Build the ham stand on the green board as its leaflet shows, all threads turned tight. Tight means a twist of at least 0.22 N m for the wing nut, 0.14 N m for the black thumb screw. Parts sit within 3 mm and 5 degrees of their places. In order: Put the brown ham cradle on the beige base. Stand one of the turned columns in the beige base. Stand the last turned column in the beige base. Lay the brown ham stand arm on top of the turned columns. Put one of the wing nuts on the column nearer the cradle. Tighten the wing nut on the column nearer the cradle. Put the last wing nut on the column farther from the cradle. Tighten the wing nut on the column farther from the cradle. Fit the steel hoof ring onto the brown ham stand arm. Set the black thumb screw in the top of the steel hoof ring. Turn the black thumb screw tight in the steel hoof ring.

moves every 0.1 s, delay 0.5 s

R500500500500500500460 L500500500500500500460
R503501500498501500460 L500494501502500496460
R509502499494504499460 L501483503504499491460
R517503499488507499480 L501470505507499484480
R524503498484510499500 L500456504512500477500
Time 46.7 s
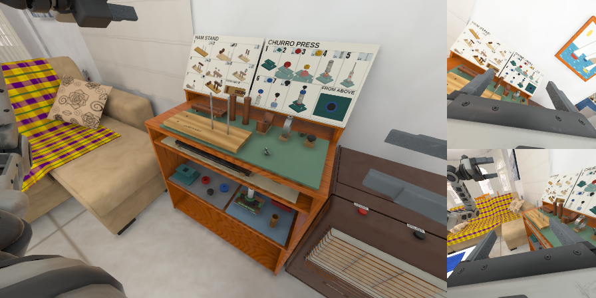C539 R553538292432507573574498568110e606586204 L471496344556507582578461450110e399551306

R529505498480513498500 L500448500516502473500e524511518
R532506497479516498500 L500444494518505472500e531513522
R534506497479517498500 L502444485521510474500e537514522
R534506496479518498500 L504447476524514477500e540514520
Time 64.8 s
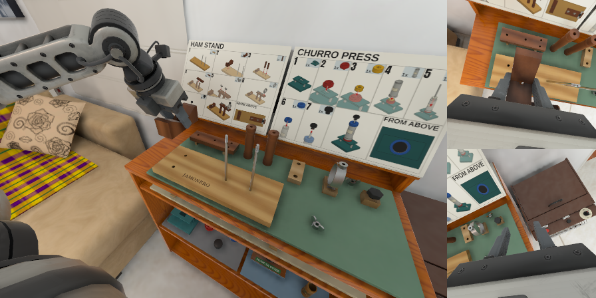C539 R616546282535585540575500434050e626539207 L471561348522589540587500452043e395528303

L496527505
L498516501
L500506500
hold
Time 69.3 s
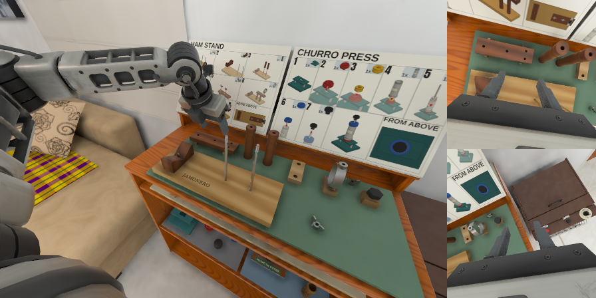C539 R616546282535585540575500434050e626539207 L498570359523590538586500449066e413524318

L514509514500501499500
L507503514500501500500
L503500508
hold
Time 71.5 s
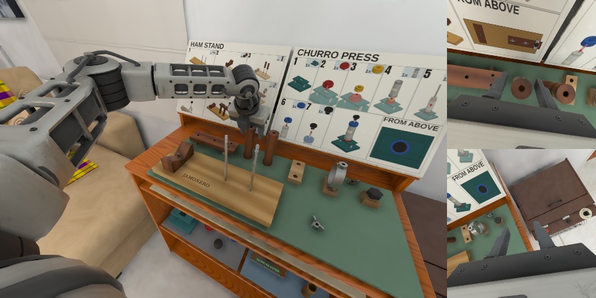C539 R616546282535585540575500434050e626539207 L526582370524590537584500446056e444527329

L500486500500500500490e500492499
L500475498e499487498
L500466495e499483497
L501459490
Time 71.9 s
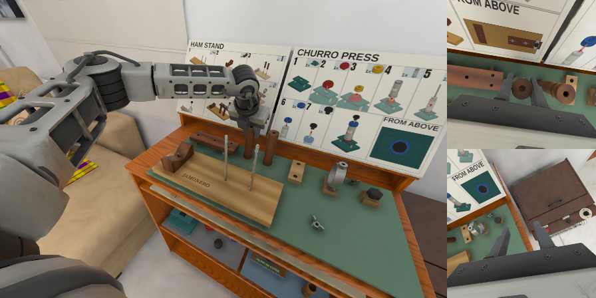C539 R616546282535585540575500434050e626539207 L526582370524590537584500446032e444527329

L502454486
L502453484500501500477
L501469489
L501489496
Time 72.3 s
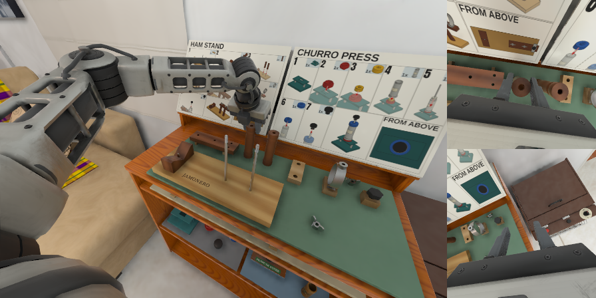C539 R616546282535585540575500434050e626539207 L526577370524590537584500446033e444524329

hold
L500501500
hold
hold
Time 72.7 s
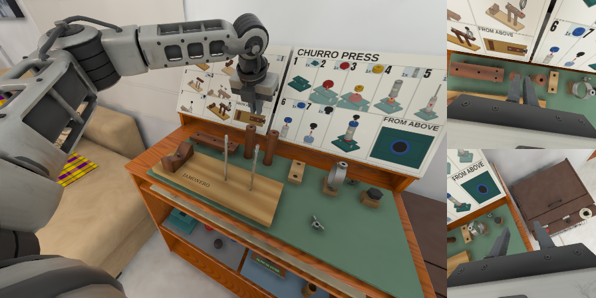C539 R616546282535585540575500434050e626539207 L527557365524590537584500445000e444516327

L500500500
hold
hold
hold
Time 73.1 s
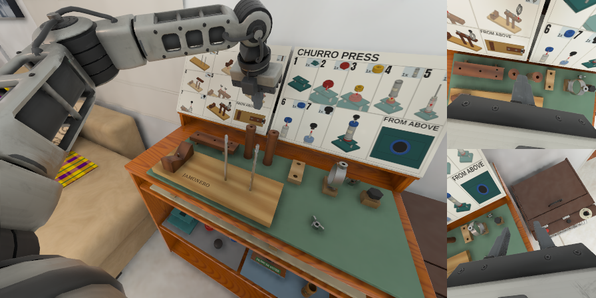C539 R616546282535585540575500434050e626539207 L527554363524590537584500445000e444514326

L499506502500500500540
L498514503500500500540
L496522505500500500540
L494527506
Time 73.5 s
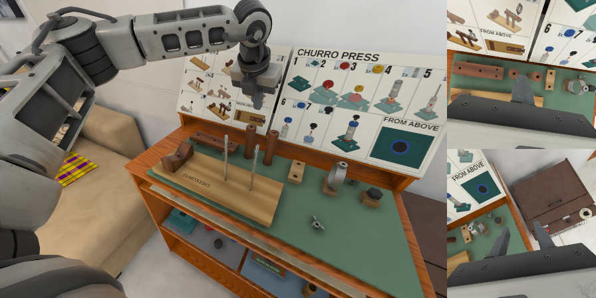C539 R616546282535585540575500434050e626539207 L527554363524590537584500445000e444514326

L495530506
L496529505
L497523503
L499515501
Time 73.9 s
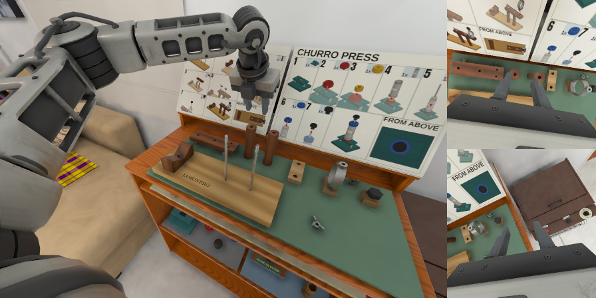C539 R616546282535585540575500434050e626539207 L526558364524590537584500445054e444516327

L500508500
hold
hold
hold
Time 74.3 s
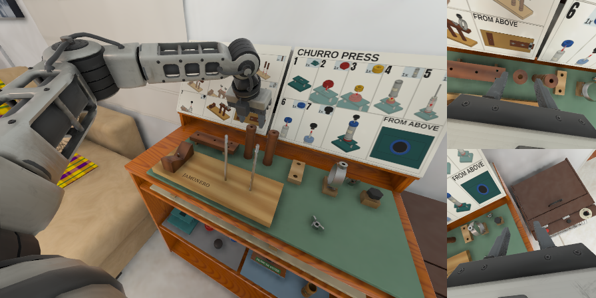C539 R616546282535585540575500434050e626539207 L524571367524590537584500445055e441521328

L501504502
L503510505
L504515506
L504516506
L503514506
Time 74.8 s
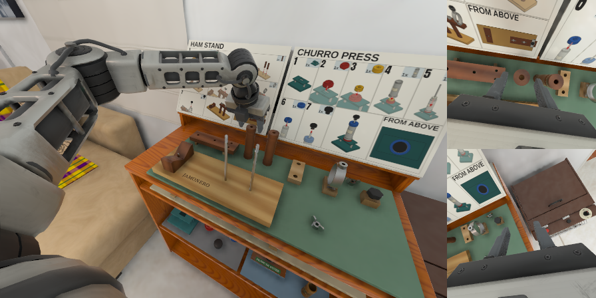C539 R616546282535585540575500434050e626539207 L524574367524590537584500445055e441523328

L503511505
L502506502
hold
hold
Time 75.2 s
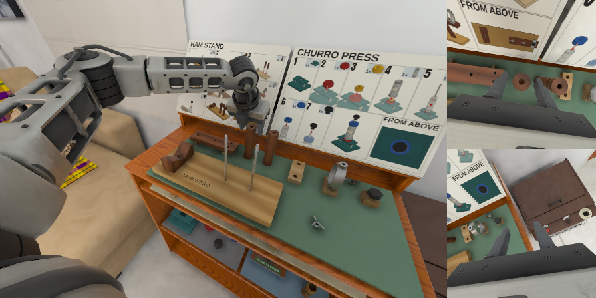C539 R616546282535585540575500434050e626539207 L526578369524590537584500445055e443525329

L500500500499500500460
L500500500499500500460
L500500500500500500460
L500500500500500500490
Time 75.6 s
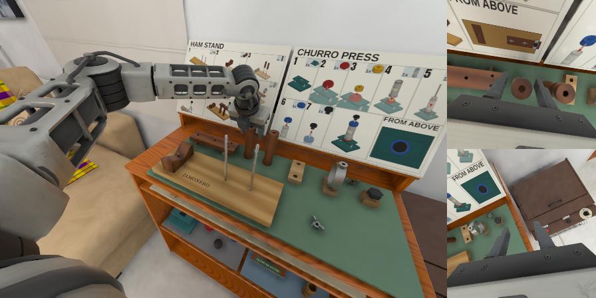C539 R616546282535585540575500434050e626539207 L527582370524590537584500445055e444527329

L500498500500500500490
L500491500500500500490
L501481499
L501470497
L501462493e501480497
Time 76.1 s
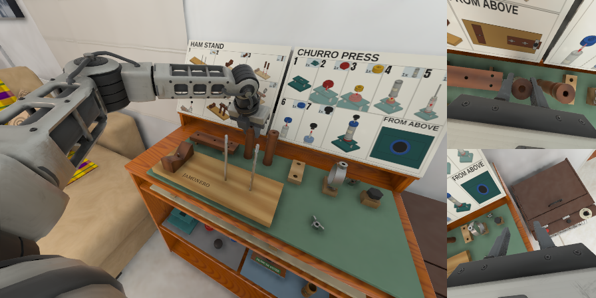C539 R616546282535585540575500434050e626539207 L526582370524590537584500445032e444528329

L501456488e499475495
L501453484e500477495
L502451482
L502451482
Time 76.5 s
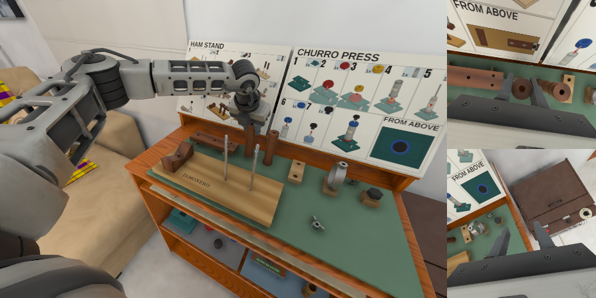C539 R616546282535585540575500434050e626539207 L527578370524590537584500445032e444526329

L502451483
L501452483
L497454480
L491457477500499500500
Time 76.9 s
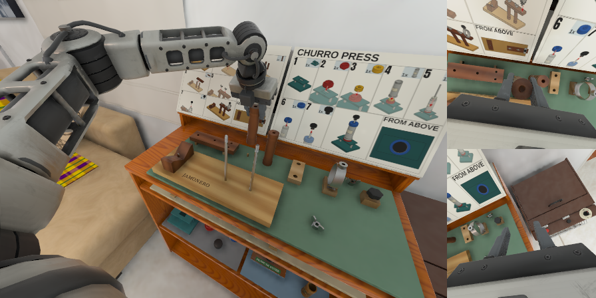C539 R616546282535585540575500434050e626539207 L527560365524590537584500445032e444517327

L479467473
L468479471
L461490471e463497490
L460499472e461502489
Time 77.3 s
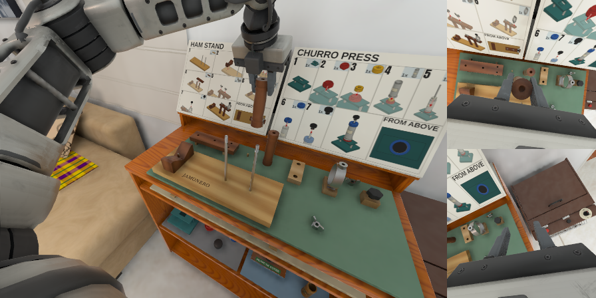C539 R616547282535585540575500434050e626539207 L527536357524590537584500445032e446505323

L468514478
L479525487
L490527494
L497521498
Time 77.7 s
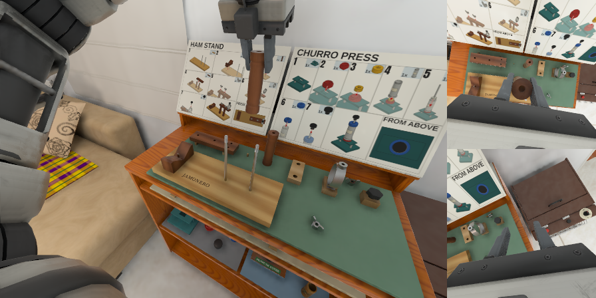C539 R616547282535585540575500434050e626539207 L519524346524590537584500446032e439502321

L500511500
L500504500
hold
hold
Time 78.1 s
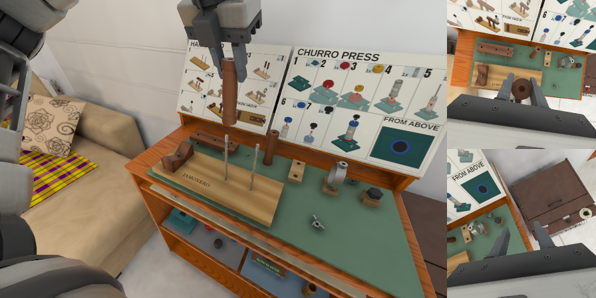C539 R617546282535585540575500434050e626539207 L506528337524590537584500446032e425504318

hold
L501500501
L501502501
L500504500
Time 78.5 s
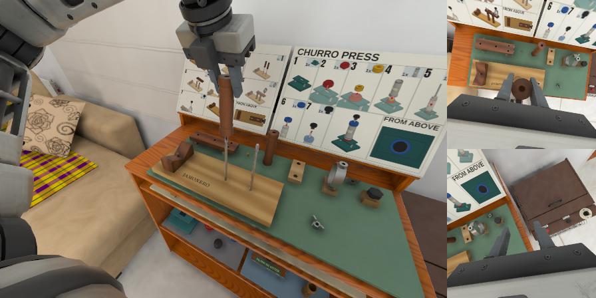C539 R616546282535585540575500434050e626539207 L505534336524590537584500446032e423507318

L500505500
L500505500
L500506500
L500505500
hold
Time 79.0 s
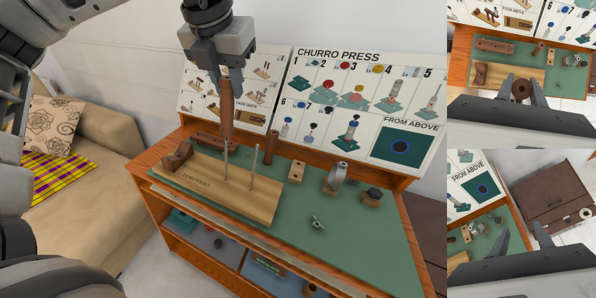C539 R616546282535585540575500434050e626539207 L505535337524590537584500446032e423507318

hold
hold
L500507500
L500516500
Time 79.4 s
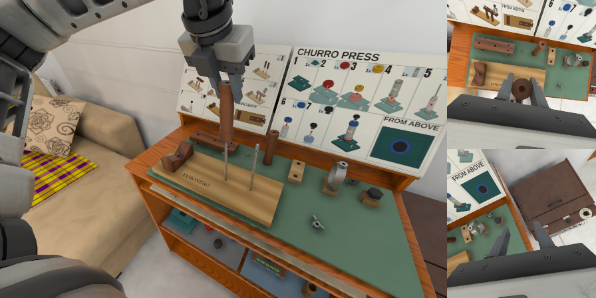C539 R616546282535585540575500434050e626539207 L505537337524590537584500446032e423508318

L500526500
L500533499
L499539499e495513502
L499541500e495513502
L500542500e497515503
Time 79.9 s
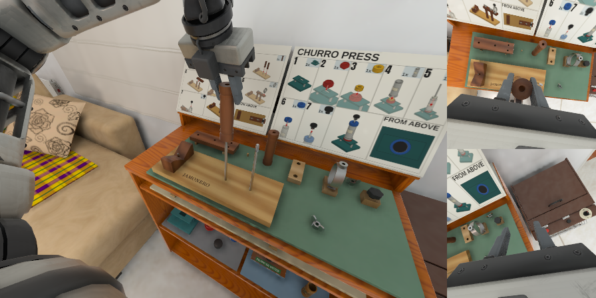C539 R616546282535585540575500434050e626539207 L505540337524590537584500446032e422510319

L500541499e499515503
L500536499
L499530500
L499522500
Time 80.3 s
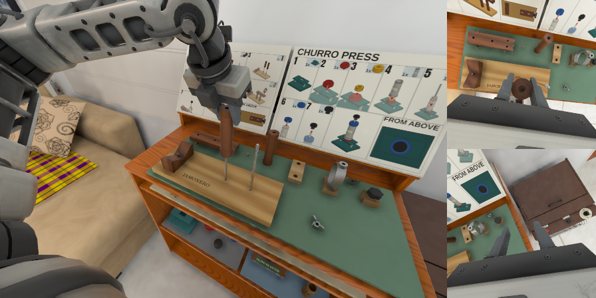C539 R616546282535585540575500434050e626539207 L505553337524590537584500446032e421514320

L500514500
L500506500
hold
hold
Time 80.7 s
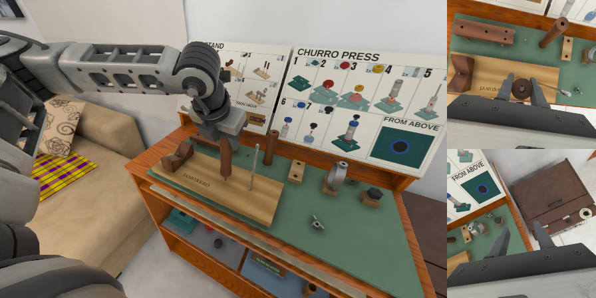C539 R616546282535585540575500434050e626539207 L505570336524590537584500446032e420521321

L500500500
hold
hold
hold
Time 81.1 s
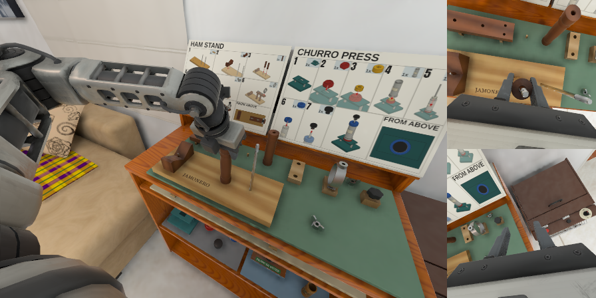C539 R616546282535585540575500434050e626539207 L505576337524590537584500446032e420524322

L500500500500500500524
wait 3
L500497500
L499490498
L497482496
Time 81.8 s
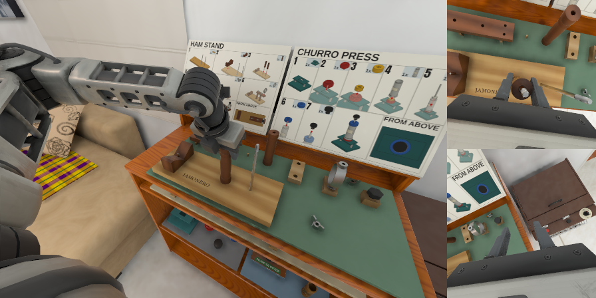C539 R616546282535585540575500434050e626539207 L505576336524590537584500446050e420524322

L496475494
L496471493
L496469493500500501500
L502471498500501501500
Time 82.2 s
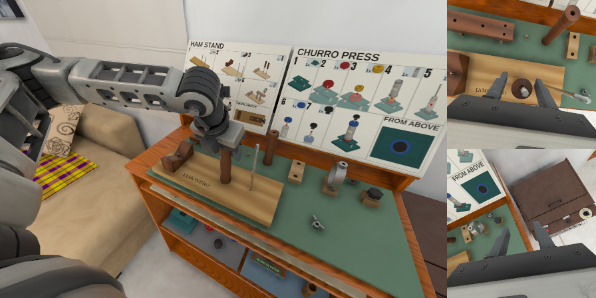C539 R616546282535585540575500434050e626539207 L505574336524590537584500446056e419523321

L518477510500502500500
L532484521500502500500e529488510
L539488526500503500500e536488511
L541492528501504500500e537492510
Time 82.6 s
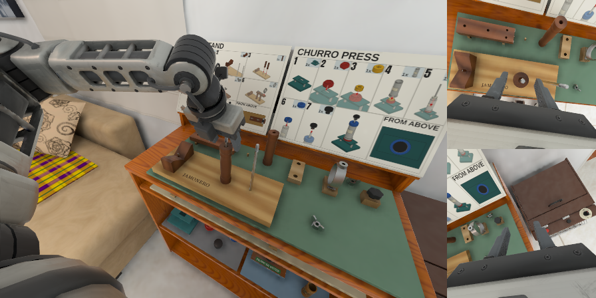C539 R616546282535585540575500434050e626539207 L503564334524590537584500446056e418520320

L541499528501504500500
L540509528500504500500
L537522525500504499500
L531532521501504499500
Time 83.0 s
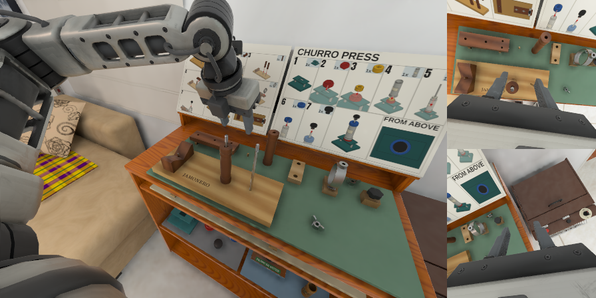C539 R616546282535585540575500434050e626539207 L512555339524590536583500444056e425515322

L523536517501503499500
L516534512501502499500
L511527508500502500500
L507517505
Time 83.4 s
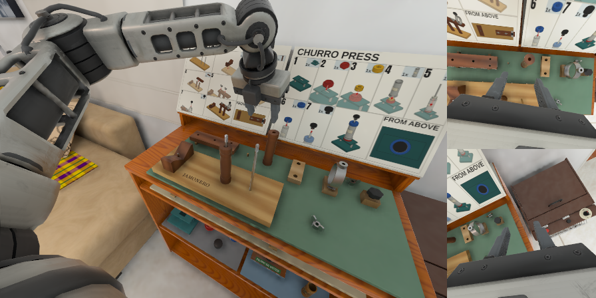C539 R616546282535585540575500434050e626539207 L530556351526590534579501439056e442514326

L503508502
hold
hold
hold
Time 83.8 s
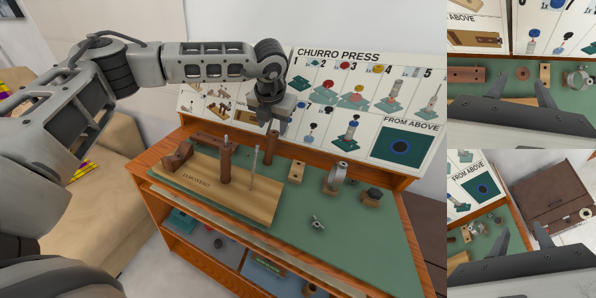C539 R616546282535585540575500434050e626539207 L539570357528590534576500435056e451521328

L501505502501500499500
L503511504
L504515505
L505516506
L504514506
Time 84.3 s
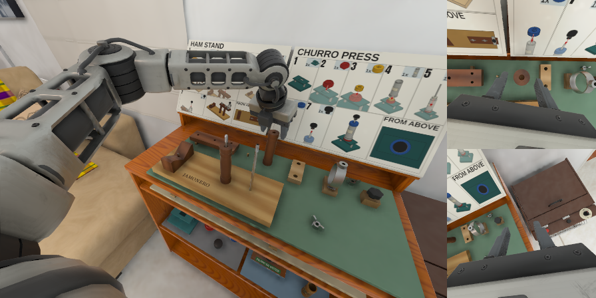C539 R616546282535585540575500434050e626539207 L540573358528590533576500435056e453523329

L503511504
L502506502
hold
hold
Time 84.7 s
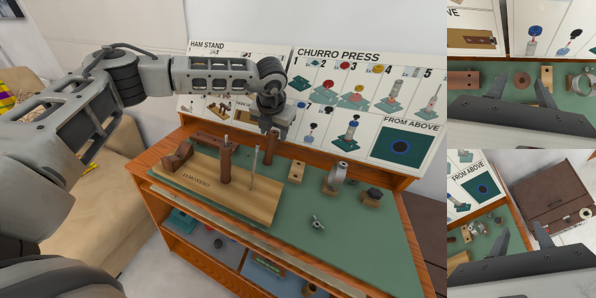C539 R616546282535585540575500434050e626539207 L542577359529589534576500435056e454525329

hold
L500500500500500500460
L500500500500500500460
L500500500500500500460
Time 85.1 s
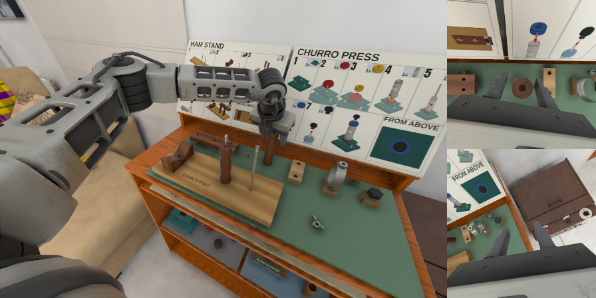C539 R616546282535585540575500434050e626539207 L543582361529589534576500435056e456528329

L500500500500500500490
L500495500500500500490
L500486500500500500490
L501475498e500486498
L501466495500501500500e500481497
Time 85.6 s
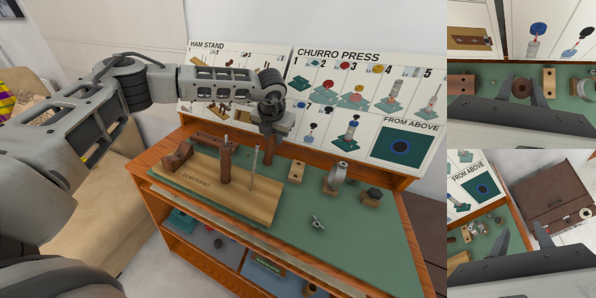C539 R616546282535585540575500434050e626539207 L543582361529589534576500435032e456528329

L502459490
L503454486
L503452483500501500500
L502451482
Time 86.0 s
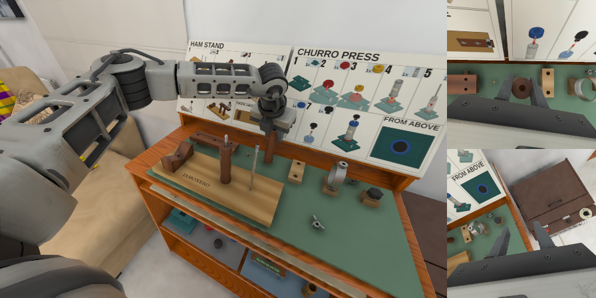C539 R616546282535585540575500434050e626539207 L543576361529589534576500435032e456525329

L502451483500502500500
L503451483
L500453481500501500500
L495455478500501500500
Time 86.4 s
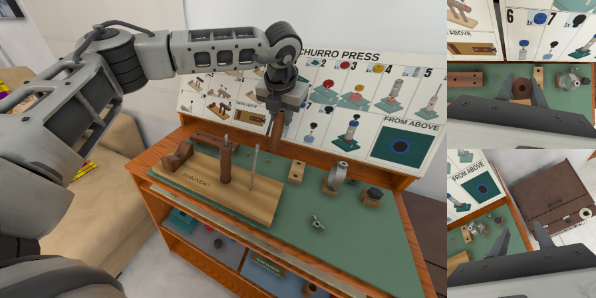C539 R616546282535585540575500434050e626539207 L544560356530589534575500434032e456518328

L486462475500502500500
L475473471e476484493
L465485469500501500500
L460494468500501500500
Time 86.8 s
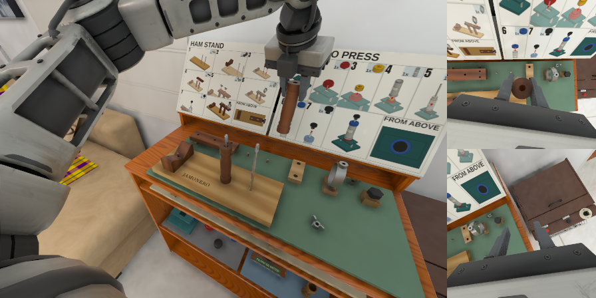C539 R616546282535585540575500434050e626539207 L544536347530589533573500432032e458506323

L465507474499501500500
L475520482499501500500
L486527490
L495525496
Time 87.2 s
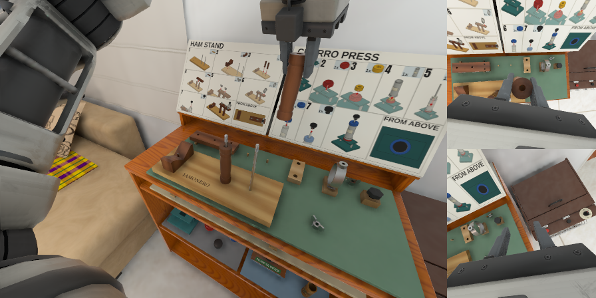C539 R616546282535585540575500434050e626539207 L537524337531589533572500431032e453500321

L499516499
L500507500500501500500
hold
hold
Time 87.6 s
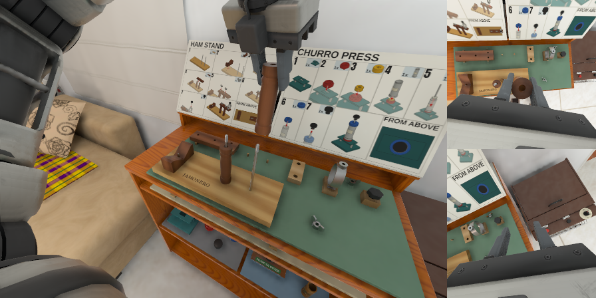C539 R616546282535585540575500434050e626539207 L523530327532589532571500430032e437503321

hold
L500500500500500501500
L500501500
L501503500
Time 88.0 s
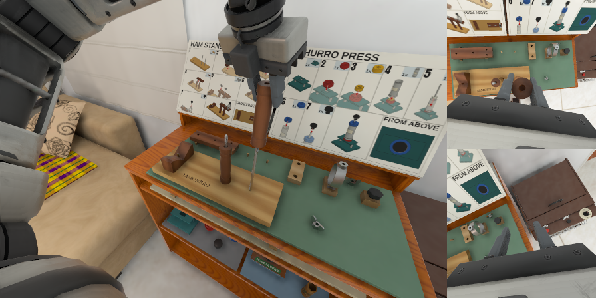C539 R616546282535585540575500434050e626539207 L523535326532589532570500429032e437505321

L500505501
L500506500
L500506500
L500505500
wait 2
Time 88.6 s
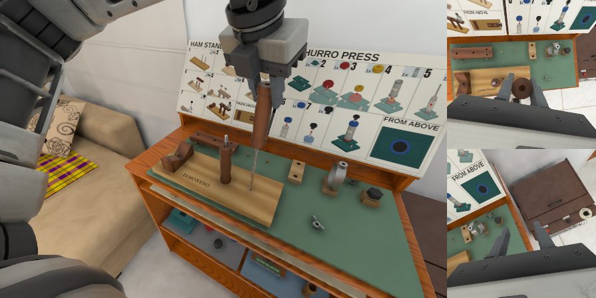C539 R616546282535585540575500434050e626539207 L523535326532589532570500429032e437505322

hold
L500507500
L500516500
L500526500
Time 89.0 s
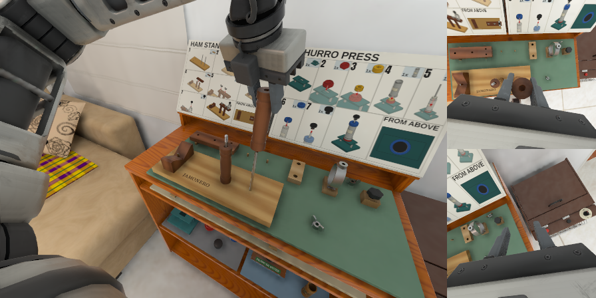C539 R616546282535585540575500434050e626539207 L523538326532589532570501429032e437506322

L500533500
L500538500e497513504
L500541500e498514504
L500542500e499516505
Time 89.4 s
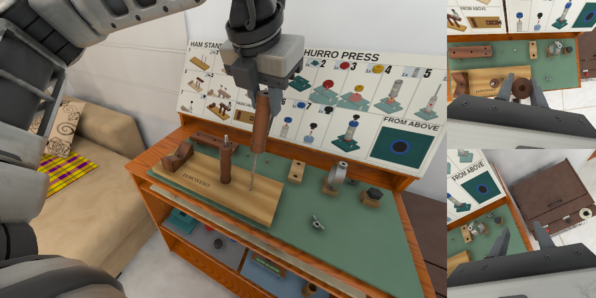C539 R616546282535585540575500434050e626539207 L523540327532589532570501429032e436506322

L500541500
L500536500
L500530500
L500521500
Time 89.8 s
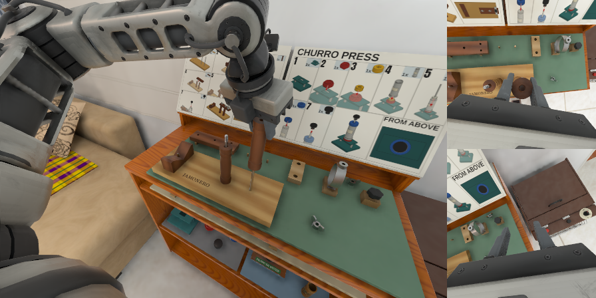C539 R616546282535585540575500434050e626539207 L523555327532589532570501429032e435512324

L499514500
L499507499
hold
L500501500
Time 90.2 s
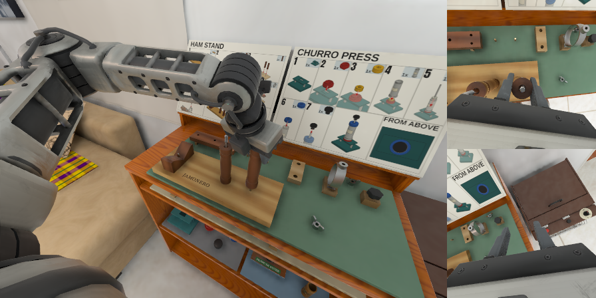C539 R616546282535585540575500434050e626539207 L523572327532589532570500429032e436519326

hold
L500500500500500500500
hold
hold
